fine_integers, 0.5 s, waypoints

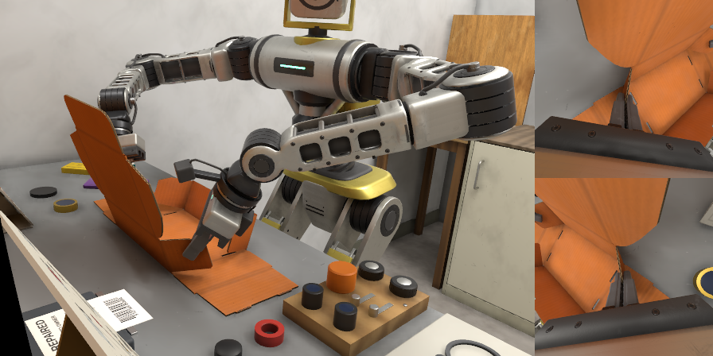R 451 -152 54, 26 49 -83, 66 -72 -22, 2. L 470 146 54, 22 -50 -84, -71 -67 22, 2. Base. Camera 850 695 391, -67 -68 -30, -73 69 5
45109,-15247,5431,-25251,-8876,-5986,221,46984,14579,5400,24846,-9904,5684,220,0,0,0

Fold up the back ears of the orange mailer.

44322,-14000,5730,-27829,-5387,-6535,0,45765,12221,5728,29328,-3596,6649,0,4,0,0
